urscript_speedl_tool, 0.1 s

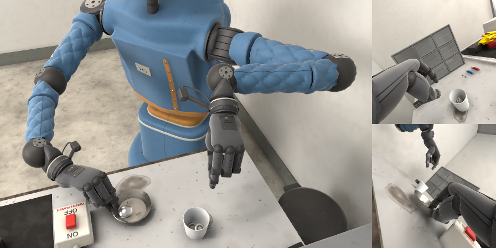R -177 679 447, 52 76 -39, 69 -65 -32, 0, tips 16 39 123, 24 52 125, 6 45 63, -14 43 57. L 64 555 435, -12 89 -44, -18 42 89, 8, tips 17 -29 123, 25 -63 125, 6 -44 75, -13 -40 67. Camera 705, 0 68 73, 100 0 0

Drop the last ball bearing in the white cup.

speedl(in_tool([-0.004, 0.003, 0.003, 0.00, 0.00, 0.00]), a=5) # right
rq_move(255) # right
set_thumb([0.000, 0.000, 0.000]) # right
set_index([0.000, 0.000, 0.000]) # right
set_middle([0.000, 0.000, 0.000]) # right
set_ring([0.000, 0.000, 0.000]) # right
speedl(in_tool([0.000, 0.000, 0.000, 0.00, 0.00, 0.00]), a=5) # left
rq_move(234) # left
set_thumb([0.000, 0.000, 0.000]) # left
set_index([0.000, 0.000, 0.000]) # left
set_middle([0.000, 0.000, 0.000]) # left
set_ring([0.000, 0.000, 0.000]) # left
